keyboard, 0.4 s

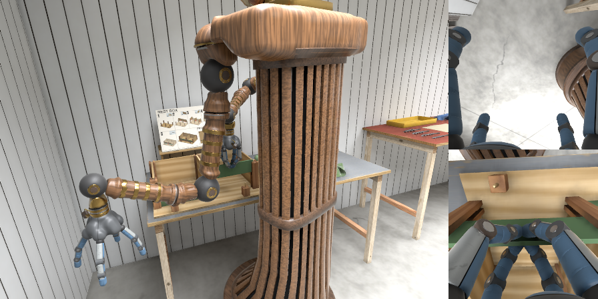R 4 502 1315, 0 100 1, -86 -1 50, 8, tips 0 -13 176, 11 -3 176, -2 14 176, -14 3 176. L -449 605 737, 0 100 0, -20 0 98, 195, tips 0 110 179, 110 0 179, 0 -110 179, -110 0 179. Base. Camera 683, -2 30 96, 100 7 0

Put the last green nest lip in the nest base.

R> f10 x8
